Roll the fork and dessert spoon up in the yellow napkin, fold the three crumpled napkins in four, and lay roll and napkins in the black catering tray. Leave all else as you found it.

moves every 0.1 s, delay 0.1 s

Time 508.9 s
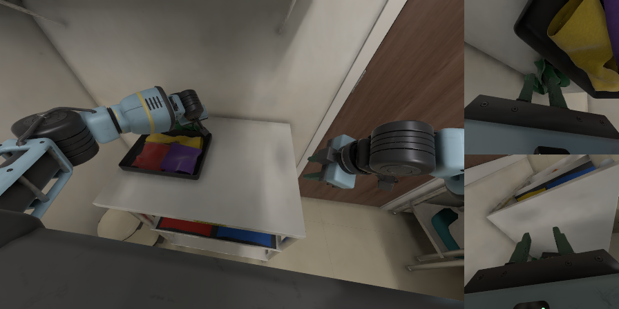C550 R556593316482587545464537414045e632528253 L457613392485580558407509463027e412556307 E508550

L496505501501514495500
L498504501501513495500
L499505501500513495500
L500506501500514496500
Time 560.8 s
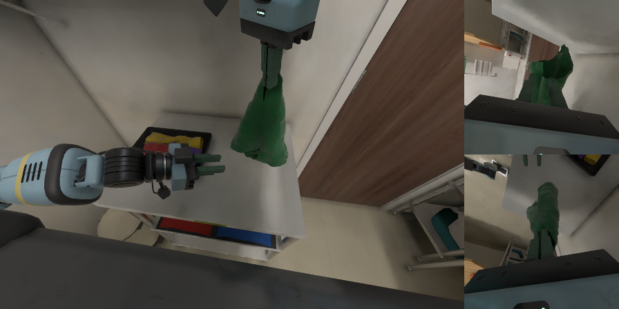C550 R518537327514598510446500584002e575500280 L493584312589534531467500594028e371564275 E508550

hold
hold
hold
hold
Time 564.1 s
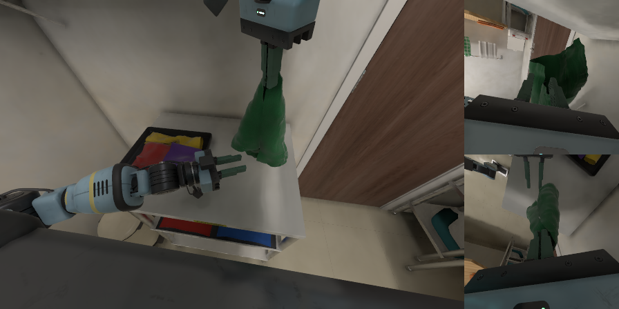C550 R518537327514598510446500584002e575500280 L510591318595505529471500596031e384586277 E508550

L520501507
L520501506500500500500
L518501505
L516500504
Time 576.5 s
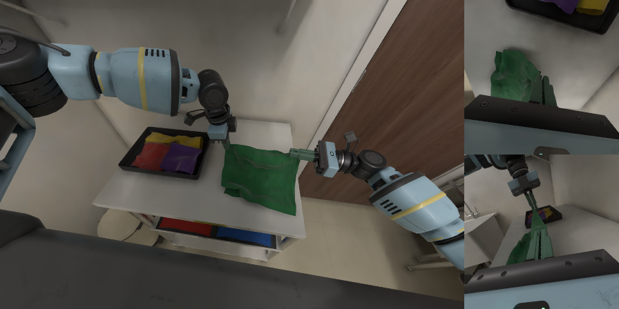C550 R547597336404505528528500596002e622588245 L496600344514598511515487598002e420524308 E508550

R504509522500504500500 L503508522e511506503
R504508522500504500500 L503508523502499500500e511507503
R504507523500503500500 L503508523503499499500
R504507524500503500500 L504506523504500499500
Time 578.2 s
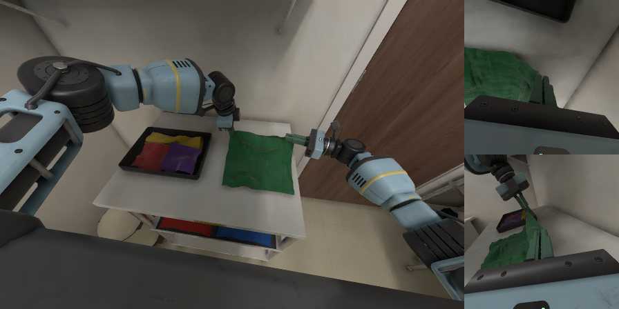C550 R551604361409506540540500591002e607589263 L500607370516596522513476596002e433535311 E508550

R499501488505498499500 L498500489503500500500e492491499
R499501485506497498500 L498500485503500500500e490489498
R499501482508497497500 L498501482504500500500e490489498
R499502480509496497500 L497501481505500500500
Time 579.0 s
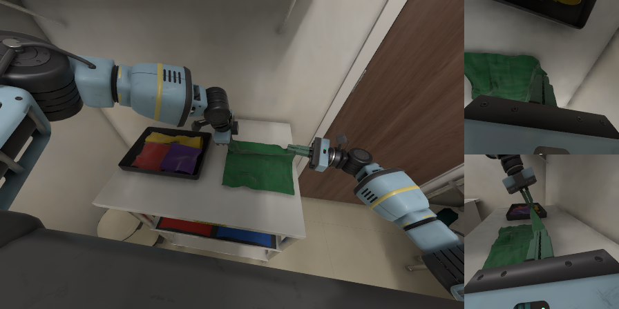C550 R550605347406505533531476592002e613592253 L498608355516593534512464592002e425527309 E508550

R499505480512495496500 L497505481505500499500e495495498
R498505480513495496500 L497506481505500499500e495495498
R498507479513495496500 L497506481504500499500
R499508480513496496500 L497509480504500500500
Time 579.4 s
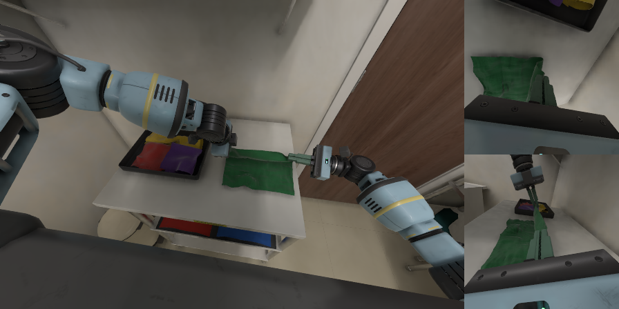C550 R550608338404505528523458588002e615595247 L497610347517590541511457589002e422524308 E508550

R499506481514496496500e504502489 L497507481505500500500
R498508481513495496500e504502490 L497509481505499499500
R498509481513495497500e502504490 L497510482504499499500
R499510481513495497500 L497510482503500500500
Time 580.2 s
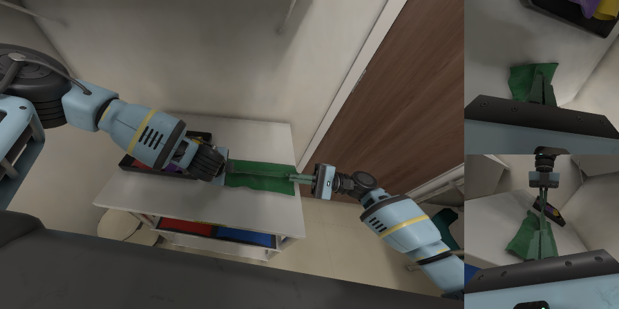C550 R549615321402505517507424565002e617599237 L494618331518583552510446583002e420530309 E508550

R498510485511497498500 L498512487e504509502
R498509488509499498500 L498512488502500500500
R499508492507500499500 L499510491
R500505495504500499500 L499507494
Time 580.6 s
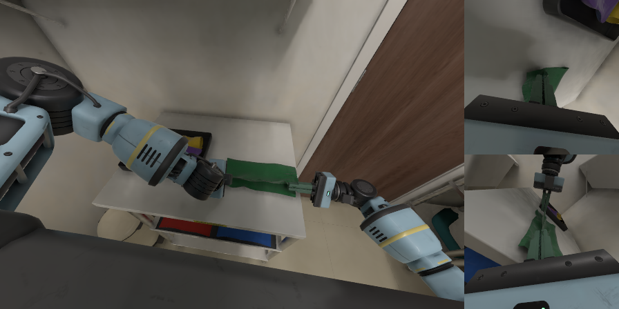C550 R548620315401505515503415553002e617601232 L493623325519582555509443582002e421535310 E508550

R500503497502500500500
R500501499501500500500
hold
hold
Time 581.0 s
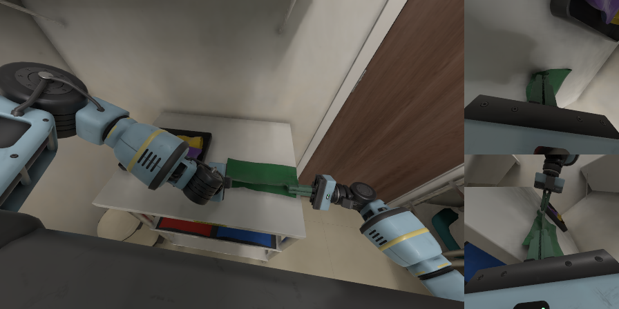C550 R548621314401505515503413550002e616602231 L493624324519582555510443582002e421537310 E508550

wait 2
R500500498 L500500498
R499500496 L500501497
R499500496 L500501496
R499501496 L499500496
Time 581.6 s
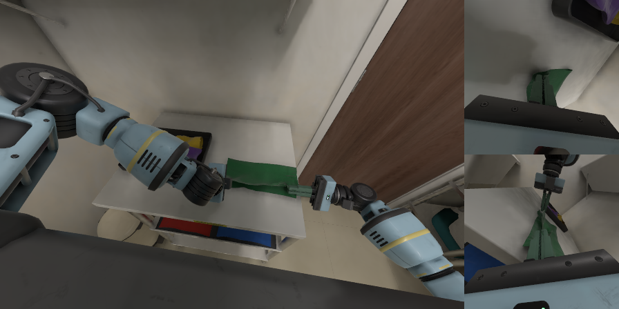C550 R548621313401505515503413550002e617602230 L493625323519582555509443582002e421537310 E508550

hold
hold
hold
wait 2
R500500500500500500510 L500500500500500500510
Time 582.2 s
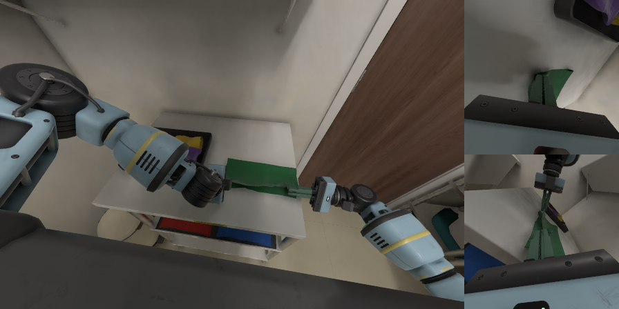C550 R548621312401505515503413550002e617602229 L493625322518582555509443582002e421537310 E508550

R500500500500500500506 L500500500501500500507
hold
L500501499500500500500
hold
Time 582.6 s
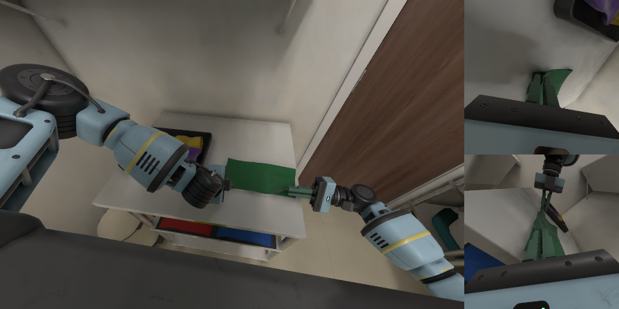C550 R548621312401505515503413550005e617602229 L493625322518581555509442581007e421537310 E508550

hold
R500500500500500500507 L500500500500500500508
hold
hold
hold
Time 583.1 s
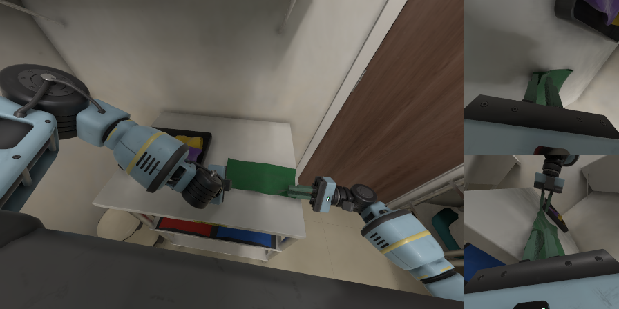C550 R548621312401505515503413550012e617602229 L493625322518581555509443581015e421537310 E508550

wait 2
R504500499 L500498498
R508499498 L499495496500500500503
R514499496 L498492494
R518499495500500500504 L497489491499500500508
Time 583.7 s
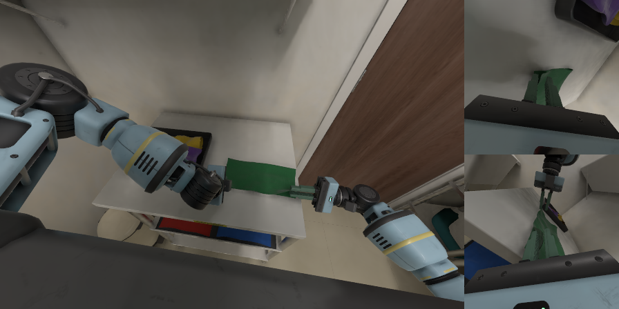C550 R550621312401505515503413550012e618602229 L493623321518581555509443581018e421537310 E508550

R523498493 L497483488
R526497492500500500507 L496479486500500500507e498484497
R525495492 L496478487
R520494492 L496479490499499500500
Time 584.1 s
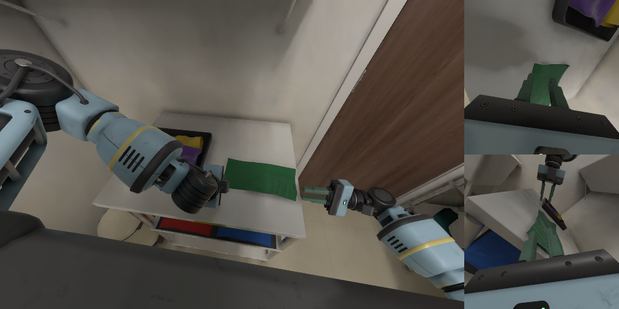C550 R560620309401505515503413550020e621599226 L491616316519581555510443582030e419532309 E508550

R514494493 L497483494496495498500
R509493495500501500503e509492494 L499486498494491497505
R507493496 L500488500493489496500
R506494496500501500500 L499489500493489496500
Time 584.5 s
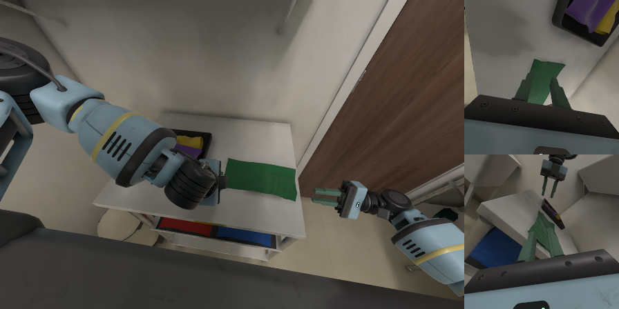C550 R566617306401505516504414550023e625596222 L490609313516584551500448586035e417527308 E508550

R505493496 L499489500493489495500
R506493496500501500504 L499489500493489495505
R505493496500501500500 L500490501493489496500
R504493497500501500500 L500491502493489496500e498494497
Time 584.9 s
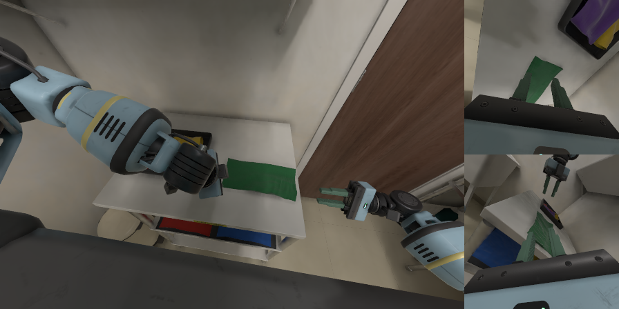C550 R569614304402505518504413550027e627593220 L490604313514588544482458589040e413525306 E508550

R505493497500501500500 L500491503493489496500
R504493497500501500504 L500491504493489496505
R503493496500501500500 L501493505493489495500
R503491497500501500500 L501493506494489495503
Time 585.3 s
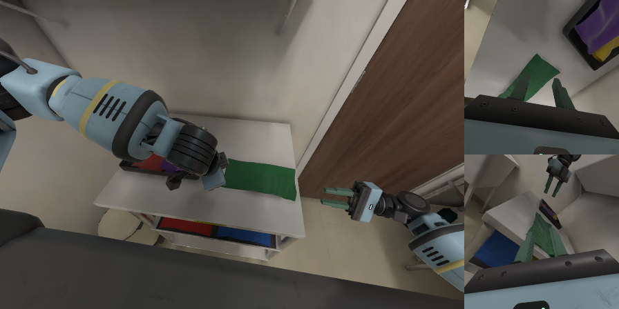C550 R571612303402505519505413550031e629591218 L490601315513592537464469588045e411524306 E508550

R503492498500501500500 L501494507493489496500
R502493498500501501504 L501494509493489496500
R502493498 L502494511493489496500
R502492498500501500500e503499494 L502496512493489496505
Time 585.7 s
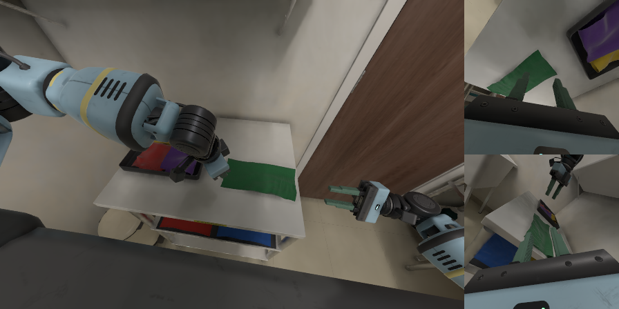C550 R572608302402505521506414550035e631589215 L490598319513595530448481583048e409525305 E508550

R501491498500502500500e502501493 L503496514494489495500e498502500
R500492498500501500504e500501493 L502497516494490495500e499501500
R501491499500501500500e501498496 L503497517494491496500
R500494499 L503500515494491497503
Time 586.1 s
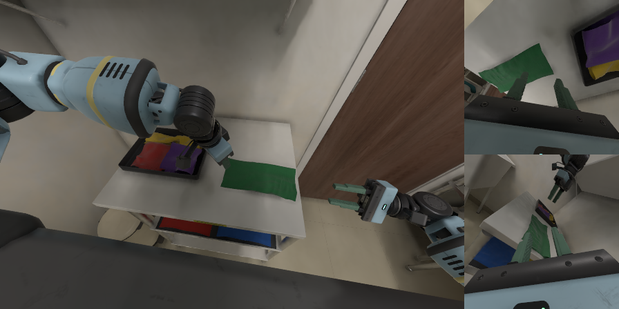C550 R573604301403505523507413549039e631588213 L491595325516596522435493575053e408525305 E508550

R500495499 L502500512496493498500
R501495500 L502499509498496498500
L501500504499498499500
hold
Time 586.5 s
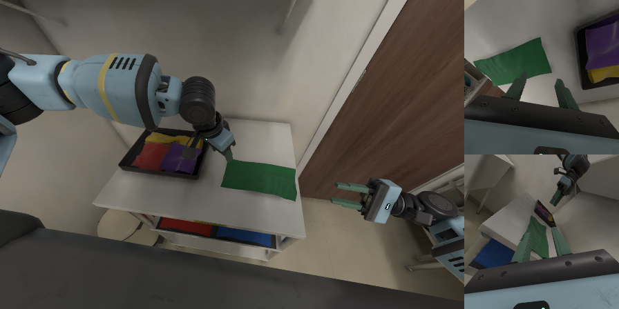C550 R573602301403505523507414550039e632587211 L492595329517597518428499570056e409527305 E508550

hold
L504502501499498500500
L510504501499496501500
L516506500498493502500
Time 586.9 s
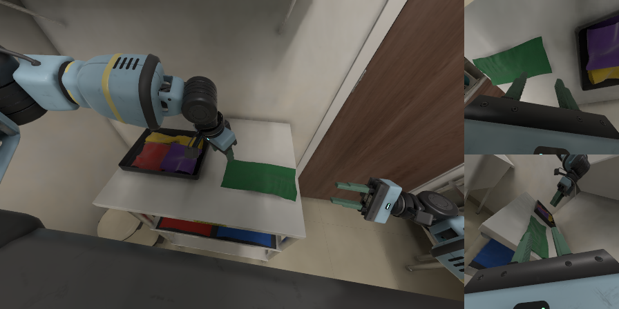C550 R573602301403505523507414550039e632587212 L494596330516597518426500567056e410527306 E508550

L521508501496491502500
L524512501495489501500
L526515501495487502500
L526516501496486502500e536507506
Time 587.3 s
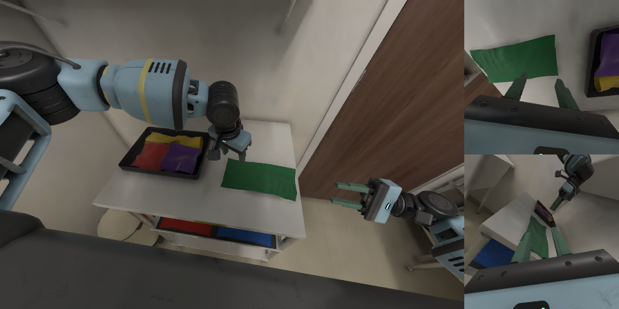C550 R573602301403505523507414550039e632587212 L503600330511598514417502556056e421529309 E508550

L525517500495487502500e534507504
L522518500495487502500
L521519500495487502500
L519521500495487502500
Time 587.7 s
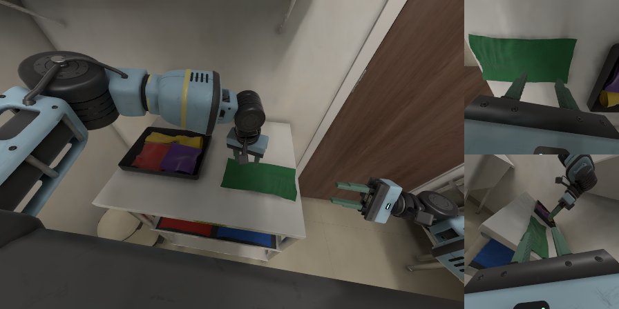C550 R573601301403505523507414550039e632587212 L514608330505600508407502537056e436533311 E508550

L518521500496487502500
L517523500497490501500
L516524500498494501500
L513524500499495501500
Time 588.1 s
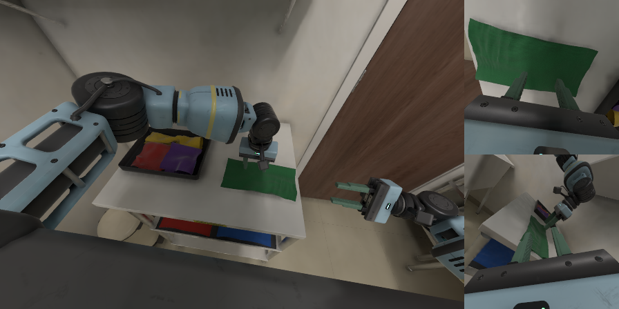C550 R573601301403505523507414550039e632587212 L521618330501600502402501521056e448540311 E508550

L510521500499496501500
L507517500499497500500e512509497
L504512500499498500500
L502506500
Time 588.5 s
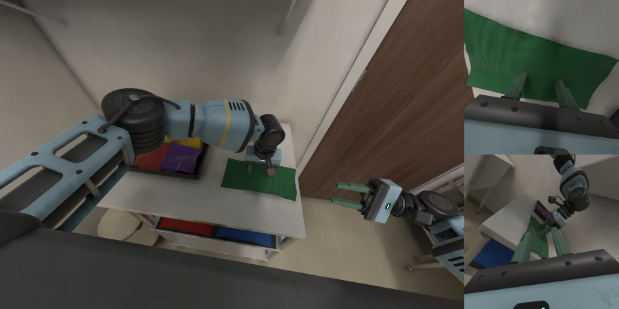C550 R573602301403505523507414550039e632587212 L525626330500600500401500516056e455547310 E508550

hold
hold
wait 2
L500502500
L500504500
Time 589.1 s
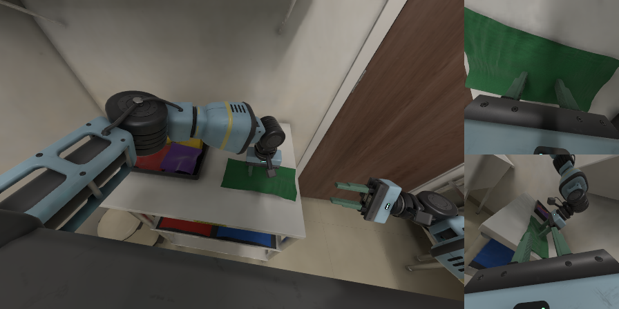C550 R573602301403505523507414550039e632587212 L526627330500600500401500515056e456548309 E508550

L500505500
L500504500
L500504500
L500504501
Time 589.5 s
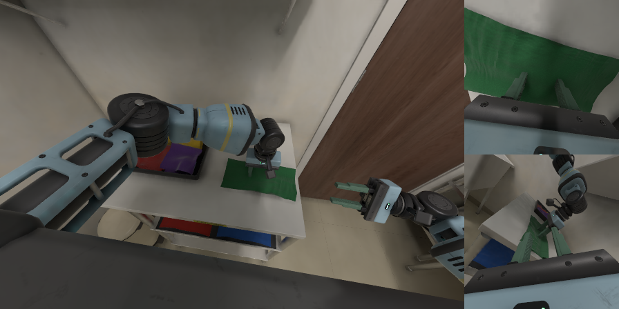C550 R573602301403505523507414550039e632587212 L526629330500600500401500515056e456549309 E508550

L500505500
hold
L500504500
hold
R500500500
hold
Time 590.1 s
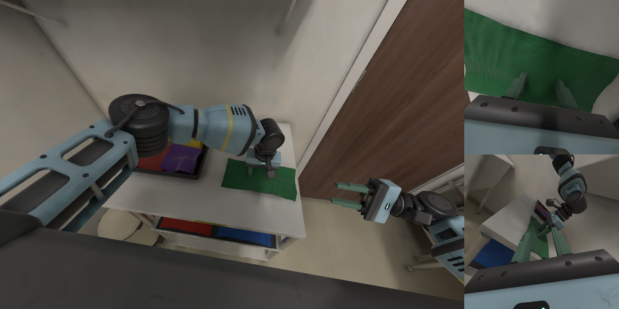C550 R573602301403505523507414550039e632587212 L526629330500600500401500515056e456549309 E508550

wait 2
L500504500500500500490
L500504500500500500490
L500503500500500500490
L499503500500500500504
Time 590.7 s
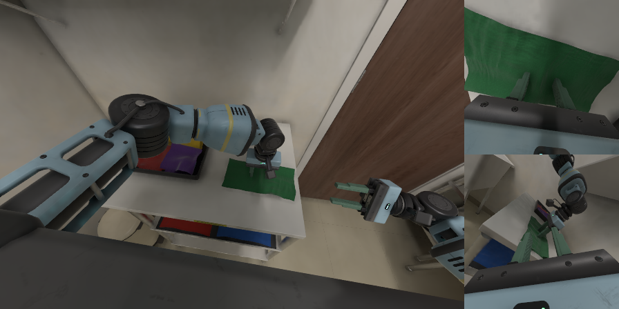C550 R573602301403505523507414550039e632587212 L526629330500600500401500516047e456549309 E508550

L499504501500500500497
hold
hold
L500504500
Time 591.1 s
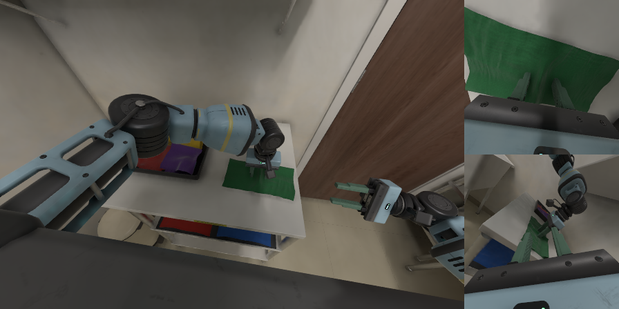C550 R573602301403505523507414550039e632587212 L526629331500600500401500516044e456549309 E508550

L500504500500500500493
hold
hold
L500503500
L500503500500500500495
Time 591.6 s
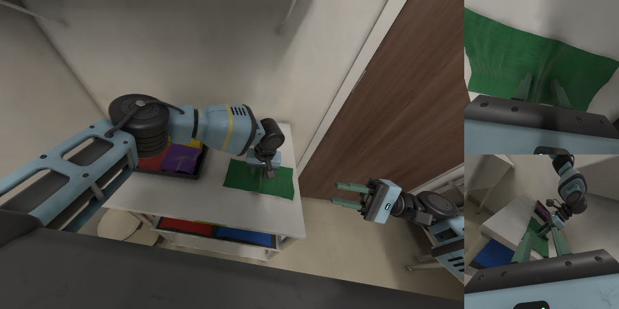C550 R573602301403505523507414550039e632587212 L526629331500600500401500516037e456549309 E508550

L500504500
hold
hold
L499504500500500500493
hold
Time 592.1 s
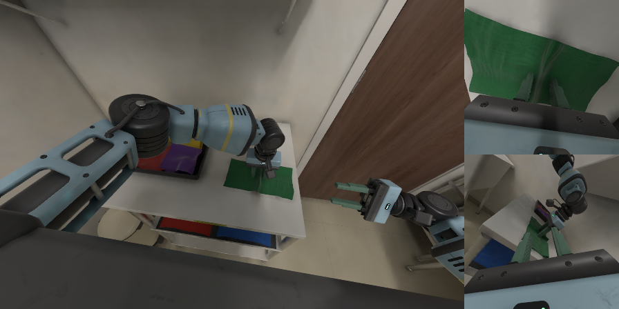C550 R573602301403505523507414550039e632587212 L526629331500600500401500516033e457549309 E508550

hold
hold
L499504500500499500495
hold
hold
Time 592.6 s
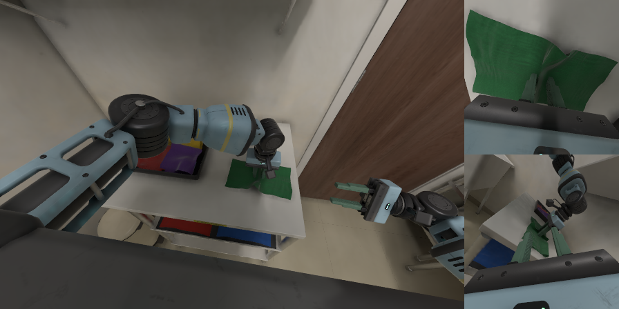C550 R573602301403505523507414550039e632587212 L526629331500600500401500515021e456549309 E508550

hold
L500504500500500500494
hold
hold
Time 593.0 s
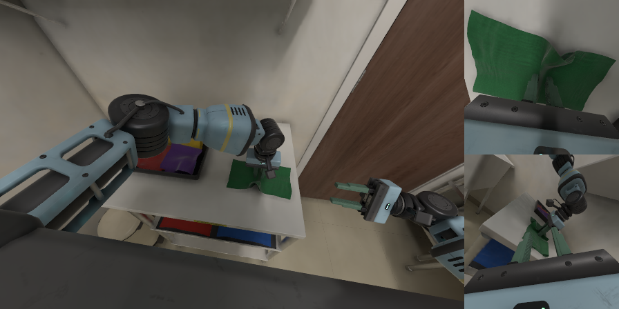C550 R573602301403505523507414550039e632587212 L526629331500600500401500515016e456549309 E508550

hold
L500504500500500500494
hold
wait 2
L499504500500500500496
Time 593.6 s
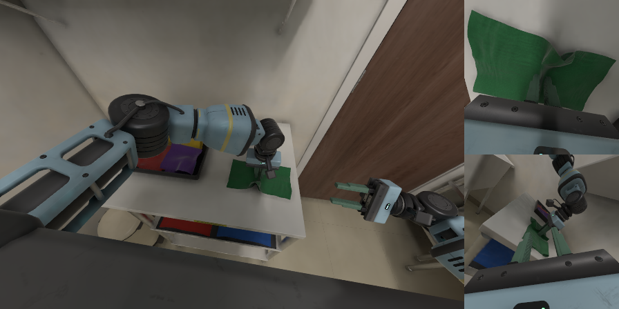C550 R573602301403505523507414550039e632587212 L526629331500600500401500515011e456549309 E508550

hold
L499504500500500501503
hold
L499504500499500500495
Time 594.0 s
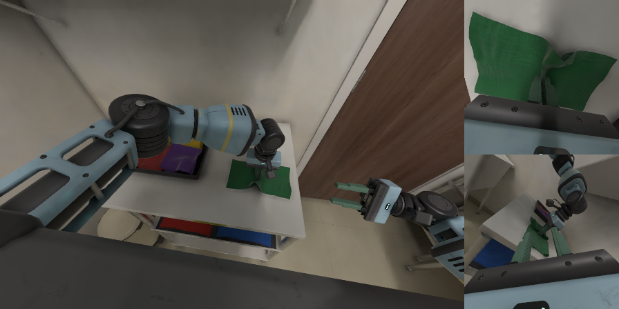C550 R573602301403505523507414550039e632587212 L526629331500600501401500515005e456549309 E508550

hold
L499504500500500500500
hold
hold
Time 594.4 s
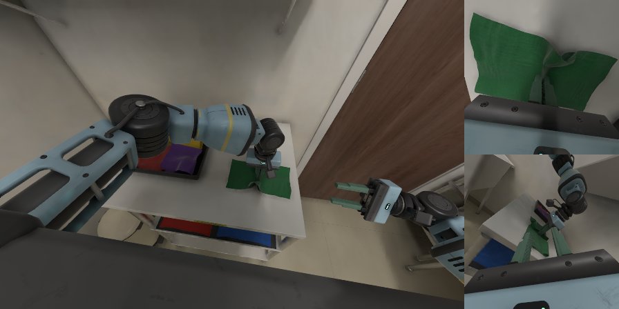C550 R573602301403505523507414550039e632587212 L526629331500600500401500515003e456549309 E508550

hold
hold
L499503500
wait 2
L500497500
L499494499
L499487499
L500481499
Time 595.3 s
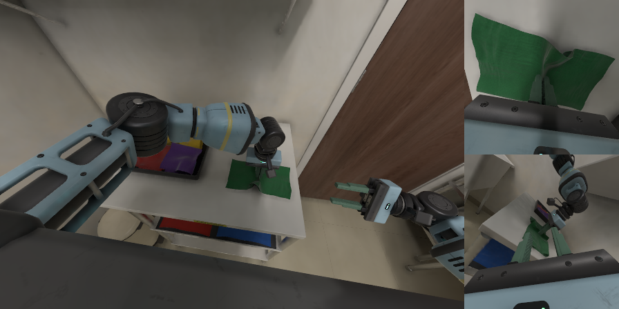C550 R573602301403505523507414550039e632587211 L526627330500600500401500515003e456549309 E508550

L500476500
L500473500
L499471500
L498471501e496480500
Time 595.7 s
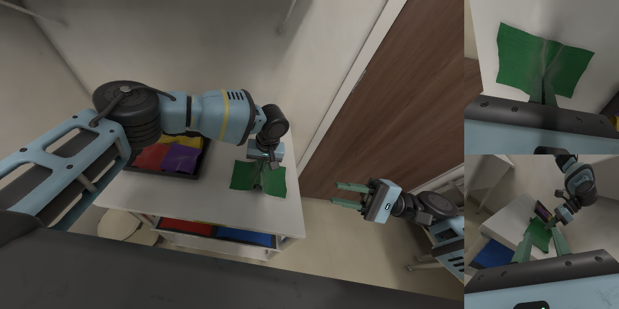C550 R573602301403505523507414550039e632587212 L526616330500600500401500515003e454543310 E508550

L497470501
L496469502
L494471502
L493474502
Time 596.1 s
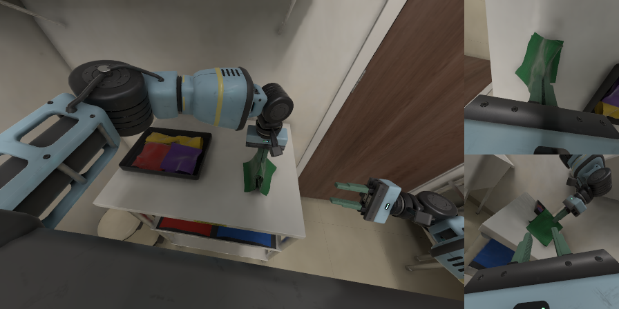C550 R573602301403505523507414550039e632587212 L524603331500600500401500515003e452535310 E508550

L492478503
L491481504
L487483504
L482485504
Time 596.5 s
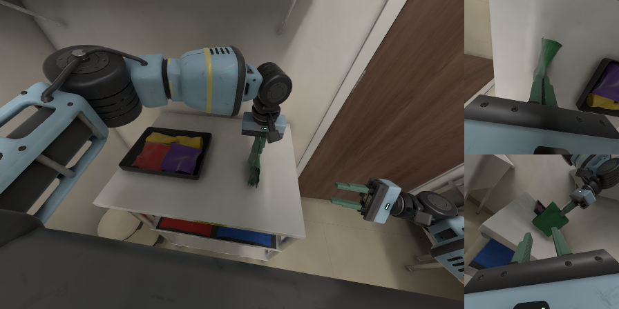C550 R573602301403505523507414550039e632587212 L520594332500600500401500515003e448530310 E508550

L478486506e481489500
L475487507e477489499
L472489507e475491499
L470491507
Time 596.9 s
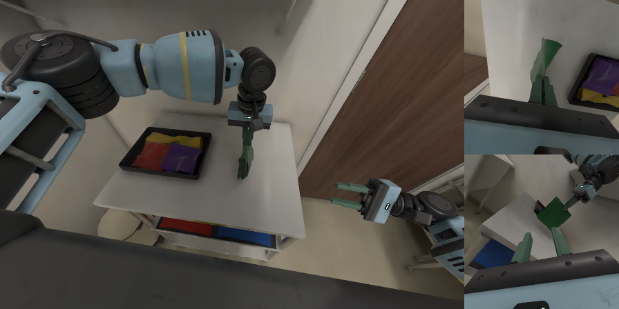C550 R573602301403505523507414550039e632587212 L510587335500600500401500516003e439526310 E508550

L469492507
L469493507
L471497507
L472498507
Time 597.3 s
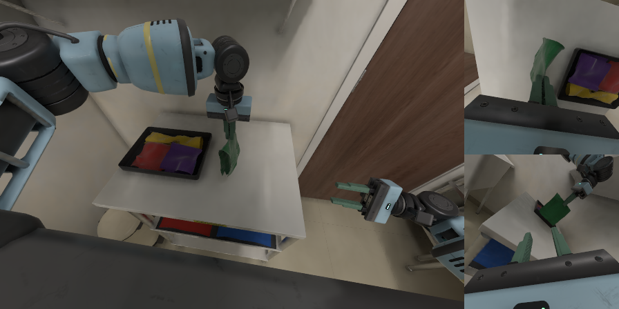C550 R573601301403505523507414550039e632587211 L497584338500600500401500515003e427524309 E508550

L472499507
L472500506
L473501506e481498495
L473501506
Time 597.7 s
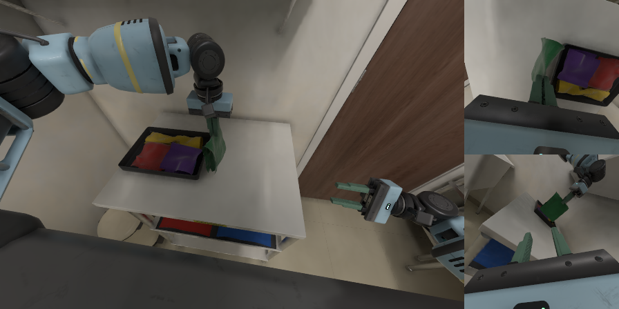C550 R573602301403505523507414550039e632587211 L485584341500600500401500515003e417525307 E508550

L472500506
L472501506
L472500506
L472501506500500501500
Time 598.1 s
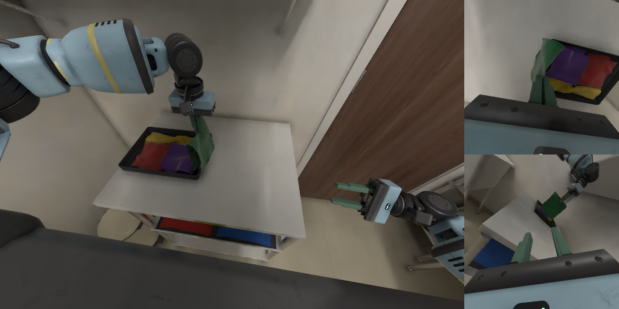C550 R573602301403505523507414550039e632587212 L473584343500600500401500515003e407525304 E508550

L472501506
L473501506e483501492
L473501506e483499491
L472501506
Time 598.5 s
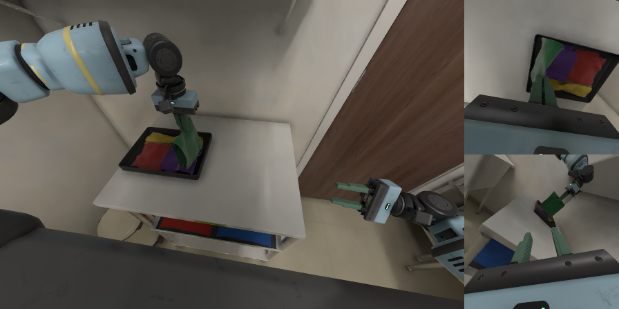C550 R573602301403505523507414550039e632587212 L460585346500600500401500515003e399527301 E508550

L472503505
L474504505
L476506505
L479505504
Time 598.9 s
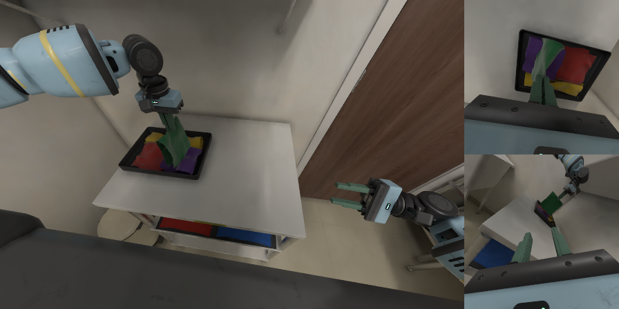C550 R573602301403505523507414550039e632587211 L449586348500600500401500515003e392528297 E508550

L484504503
L489503502
hold
L499500500
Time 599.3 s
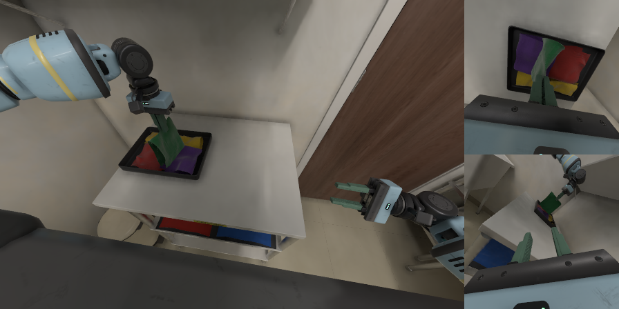C550 R573602301403505523507414550039e632587211 L442588349500600500401500515003e388530295 E508550

hold
L500500500
hold
hold
